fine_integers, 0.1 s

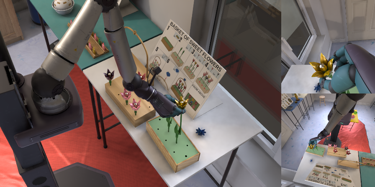R 536 -141 1054, 76 1 -65, 1 -100 0, 15, tips 16 25 124, 16 67 125, 7 44 70, -10 41 62, -21 40 56. Base. Camera 10 -904 2284, 26 57 -78, 91 -41 0
53558,-14066,105411,-28466,-72,-13209,1542,1554,2489,12391,1555,6704,12526,666,4358,6968,-973,4121,6218,-2098,4022,5639,0,0,0

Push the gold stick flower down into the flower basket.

53525,-13811,105160,-28461,-68,-13218,1265,1508,2644,12431,1576,6484,12489,661,4371,6975,-980,4132,6200,-2065,4023,5631,-8,3,0
